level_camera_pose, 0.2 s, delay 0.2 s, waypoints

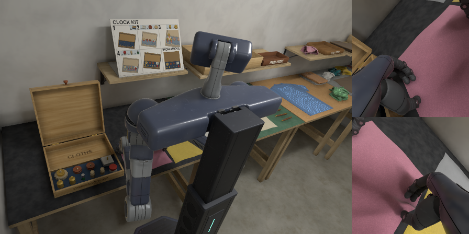R 68 981 1027, 0 100 0, -69 0 73, 26, tips 15 25 124, 24 65 125, 6 66 124, -10 40 64, -21 40 57. L -115 981 924, 0 100 0, 30 0 -95, 31, tips 15 -21 124, 23 -66 124, 6 -68 124, -10 -40 62, -21 -39 56. Base. Camera 996, 9 59 80, 99 -15 0
R517745507500600500431500573026t500500500i500500500m500500500r500500500l500500500 L471745481500600500530500405031t500500500i500500500m500500500r500500500l500500500 B500500500

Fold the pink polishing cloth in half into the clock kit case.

R517746507499600500431499573011t500508499i500494499m500495499r500500496l501501498 L471746481500600502530502405016t500494500i500500501m500501501r500500502l500501503 B500500499
